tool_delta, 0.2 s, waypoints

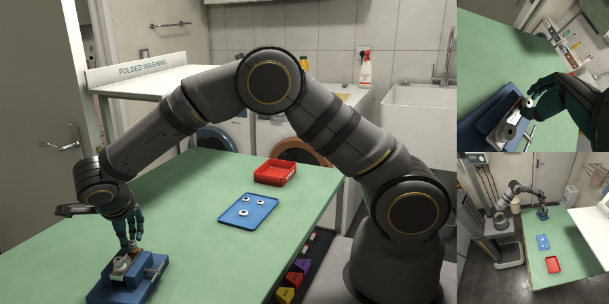R -223 428 626, -1 100 -1, 14 1 99, 27, tips 13 19 104, 20 59 105, 5 59 105. Base. Camera 512, -2 36 93, 100 6 0

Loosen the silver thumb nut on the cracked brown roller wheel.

R499497501499499555492t500504500i500495500m500495500 B500500500
